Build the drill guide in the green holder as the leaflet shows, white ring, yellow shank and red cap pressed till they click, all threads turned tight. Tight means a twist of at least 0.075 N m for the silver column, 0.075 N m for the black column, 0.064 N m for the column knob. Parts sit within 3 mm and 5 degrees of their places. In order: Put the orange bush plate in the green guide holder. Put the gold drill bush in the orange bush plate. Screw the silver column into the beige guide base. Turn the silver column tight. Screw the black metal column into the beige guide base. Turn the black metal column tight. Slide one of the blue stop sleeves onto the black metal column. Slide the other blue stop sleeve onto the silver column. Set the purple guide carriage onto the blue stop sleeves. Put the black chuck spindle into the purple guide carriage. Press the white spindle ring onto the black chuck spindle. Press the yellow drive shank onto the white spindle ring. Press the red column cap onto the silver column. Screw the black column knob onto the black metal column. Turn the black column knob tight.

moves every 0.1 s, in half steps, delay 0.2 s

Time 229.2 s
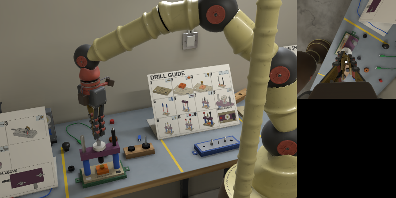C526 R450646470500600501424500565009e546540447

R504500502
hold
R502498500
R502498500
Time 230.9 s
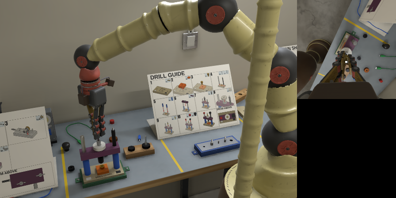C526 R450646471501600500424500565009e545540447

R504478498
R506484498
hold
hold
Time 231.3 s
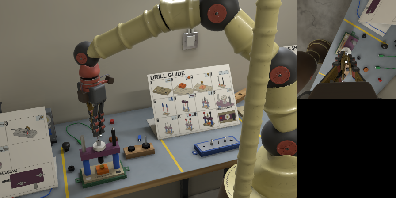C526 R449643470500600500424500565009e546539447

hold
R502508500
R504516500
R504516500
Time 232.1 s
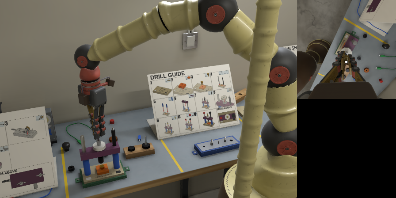C526 R450646471500600500425500566009e546540447

R502500498500534500500
R502500500500532500500
R502502500500532500500
R502502498500534500500
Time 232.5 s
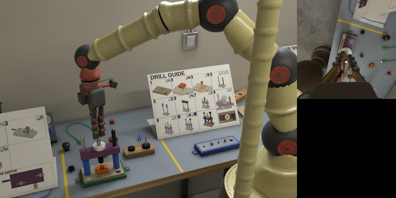C526 R450647471500600500442500582009e546540447

R502498498500532502500
R504494498500528502500
R504494498500524502500
R502496500500514500500
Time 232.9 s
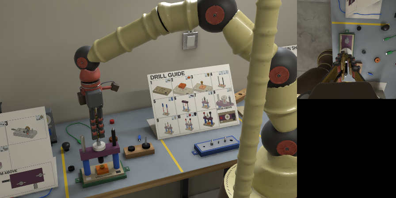C526 R450647471500600500463500593009e545540448

R502496500
hold
hold
R504506498
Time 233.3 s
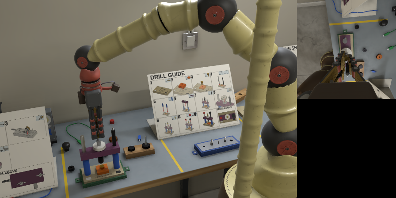C526 R450647471500600500471500596009e545540448

R504518498
R502522498
R502518498
R502518498
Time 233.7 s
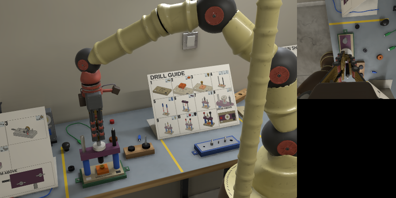C526 R450650471500600500471500596009e545541448

R502522498
hold
hold
R502514498
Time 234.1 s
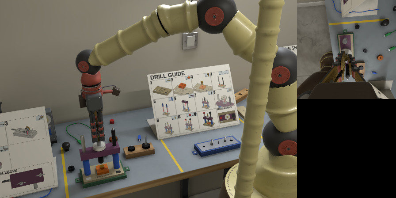C526 R450651471500600500471500596008e544541448

R504506498
R504504498
hold
hold
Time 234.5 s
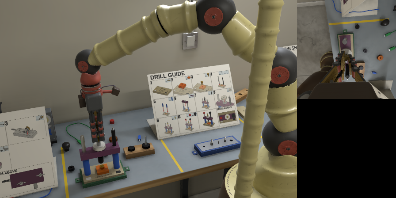C526 R449651471500600500471500596008e544541448

R504498498
R504492498
R504490498
hold
hold
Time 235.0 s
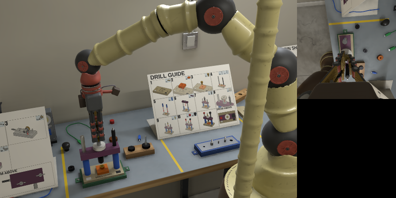C526 R450651471500600500471500596008e544541448

R504490498500502500513
hold
R502492498500500500500
hold
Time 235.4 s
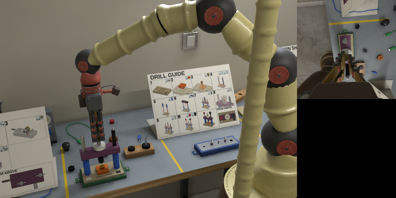C526 R450650471500600500472500596008e545541448

hold
hold
hold
hold
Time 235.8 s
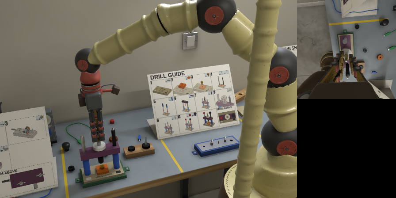C526 R450649471500600500472500596020e545541448

hold
hold
hold
R502486500500500502520
R502474500
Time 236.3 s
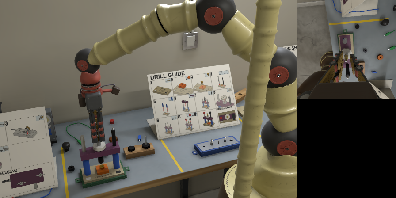C526 R450650471501600500472500596022e545541448

R504450498
R504434502502498500500
R501426526505494510500
R499436554509492520500
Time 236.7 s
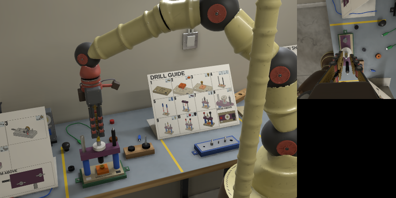C526 R450643471500600500472500596024e547539447

R500458580513488527500
R499486592515484529500
R499516600517482527500
R499536602517482523500
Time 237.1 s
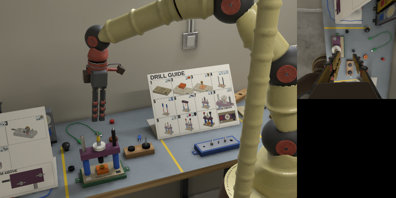C526 R449632484484599507465488593042e555535448

R499546602517484517500
R499548602516484509500
R501548602514484503500
R503550602514484499500
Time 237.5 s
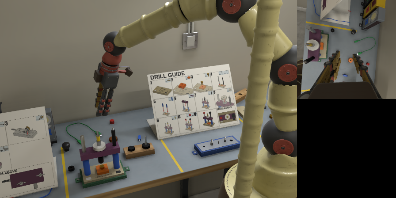C526 R448640506469594514457473586042e559535453

R503550602512484497500
R503548600510484493500
R501548602505486488500
R501548602501484484500
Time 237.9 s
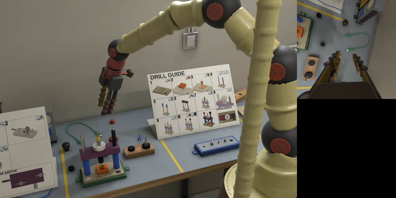C526 R448651528469593518446467578042e552541463

R503550602495484478500
R503548598491484474500
R502546590487484473500e431614591
R502542580487486475500
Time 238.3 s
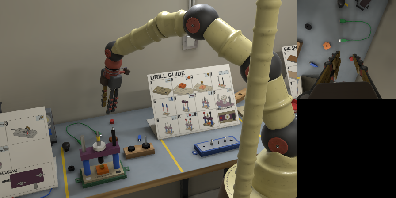C526 R448661550481597512433478571042e541554479

R505548564489488479500
R506560544493492486500
R505562522496496492500
R504544506
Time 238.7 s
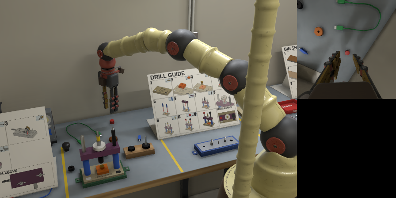C526 R448672566498600501424497565042e529576496

R502520500
Re494542508
hold
hold
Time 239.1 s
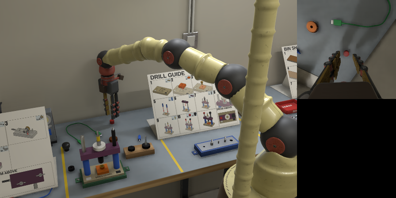C526 R448681568500600500423500564042e525585500

Re492534508
R502506496
R502514496
R502530496
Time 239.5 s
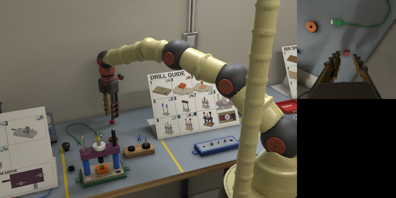C526 R448681569500600501423499564042e525586500

R502538496
R504534496
R504522498
hold
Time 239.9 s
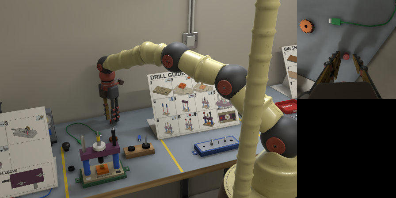C526 R447689568500600501423500564042e525589501

Re494536508
hold
hold
R502498498500500500470
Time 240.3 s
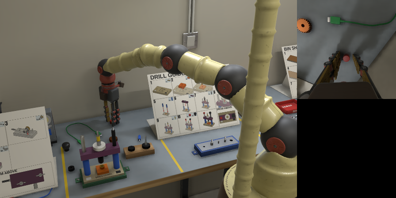C526 R447691568500600501423500564042e524591501

hold
hold
hold
hold
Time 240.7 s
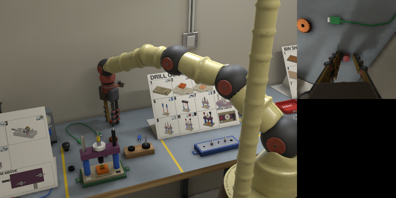C526 R447691568500600500423500564042e524591501

hold
hold
hold
hold
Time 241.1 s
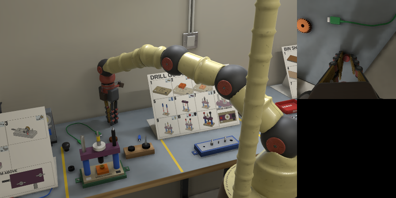C526 R447691568500600500423500564022e524592501

hold
hold
hold
hold
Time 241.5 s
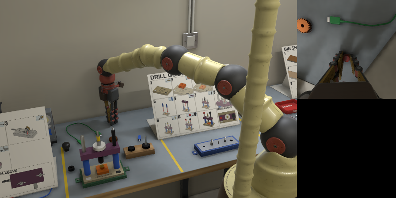C526 R447691568500600500423500564021e524591501

hold
R506496496
hold
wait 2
R502488500
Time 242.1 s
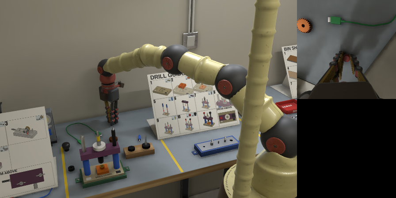C526 R448691568500600500423500564021e524591501

R502476500
R502452498
R504430496
R503410486502496504500
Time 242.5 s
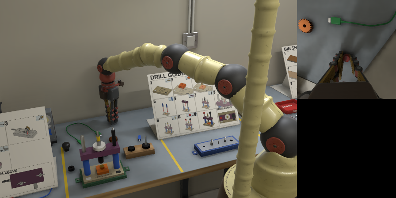C526 R448688568500600500423500564021e525590501

R499404472506494508500
R494418450511488517500
R493442430515484521500e537406438
R494456414519480523500e542408430
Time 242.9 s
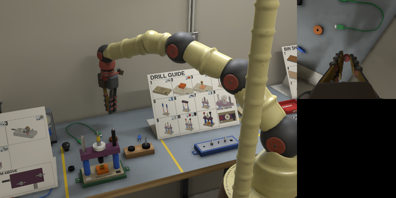C526 R447673565497600503422496562021e528579496

R490454409519480523500e544420426
R491456403517478519500e542438430
R491452401515478515500e537446434
R491452399511478511500
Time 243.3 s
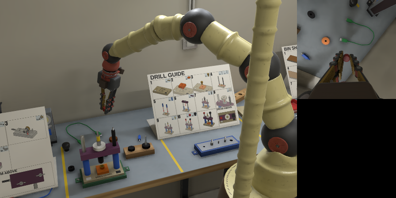C526 R445661546477596516416472547021e539557480

R491452399508478506500
R493452400504476502500
R493452400502476498500
R491452399500476496500
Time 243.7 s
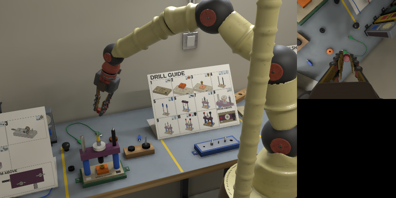C526 R442652524467592520412463530021e548545465

R491452399500476496500
R491454399498476492500
R493454400497478486500
R493454400495478480500
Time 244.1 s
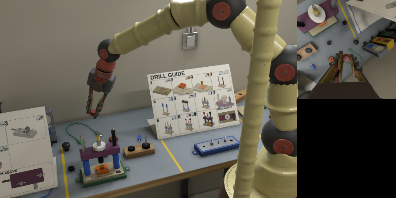C526 R440644506466593516408464516021e553540455

R491456401493478474500
R493468406491478470500
R494484412491480470500
R498506422491482472500
